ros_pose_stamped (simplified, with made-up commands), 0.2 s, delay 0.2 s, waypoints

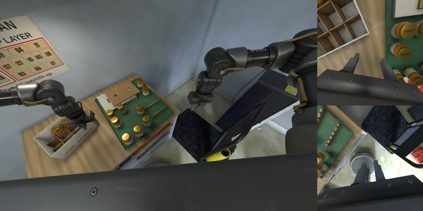R 440 -240 222, 0 0 -100, 0 -100 0, 22. L 416 373 140, 1 0 -100, 27 -96 0, 62. Base. Head -5 55. Camera 122 -6 727, 57 -5 -82, -8 -100 0
right_pose: {position: {x: 0.4402, y: -0.2396, z: 0.2217}, orientation: {x: -1.000, y: -0.002, z: 0.002, w: 0.002}}
right_gripper: {position: 0.0219}
left_pose: {position: {x: 0.4160, y: 0.3731, z: 0.1397}, orientation: {x: -0.991, y: -0.135, z: -0.003, w: 0.001}}
left_gripper: {position: 0.0619}
base: {forward: 0.0000, left: 0.0000, turn_left: 0.000}
head: {pan: -0.081, tilt: 0.959}

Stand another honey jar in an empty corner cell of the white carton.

right_pose: {position: {x: 0.4405, y: -0.2389, z: 0.2220}, orientation: {x: -1.000, y: -0.002, z: 0.002, w: 0.002}}
left_pose: {position: {x: 0.3831, y: 0.2759, z: 0.1367}, orientation: {x: -0.993, y: -0.118, z: -0.003, w: 0.000}}
base: {forward: 0.0008, left: 0.0000, turn_left: -0.001}
head: {pan: -0.085, tilt: 0.957}
